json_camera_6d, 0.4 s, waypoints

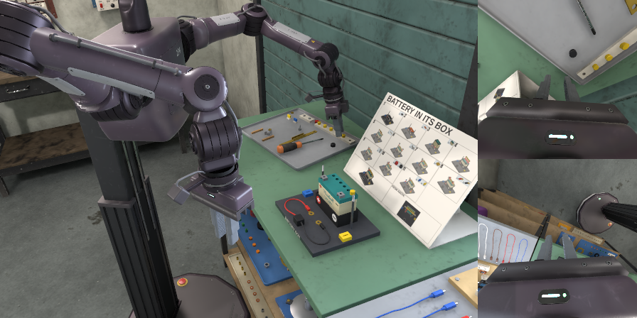R -23 141 767, 8 84 53, -75 -30 59, 21. L 367 -102 1482, 27 86 44, 39 -51 77, 27. Base. Camera 814, -8 -85 -52
{"right": {"position": [-0.023, 0.141, 0.767], "rotation": [-0.654, 0.446, -0.612, -0.753, -0.297, 0.588], "gripper": 0.021}, "left": {"position": [0.367, -0.102, 1.482], "rotation": [-0.883, 0.037, 0.468, 0.386, -0.509, 0.769], "gripper": 0.027}, "base": [0.000, 0.000, 0.000]}

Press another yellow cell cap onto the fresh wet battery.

{"right": {"position": [-0.023, 0.141, 0.767], "rotation": [-0.654, 0.446, -0.612, -0.753, -0.298, 0.587], "gripper": 0.021}, "left": {"position": [0.405, -0.132, 1.577], "rotation": [-0.940, 0.147, 0.309, 0.187, -0.535, 0.824], "gripper": 0.027}, "base": [0.000, 0.000, 0.000]}
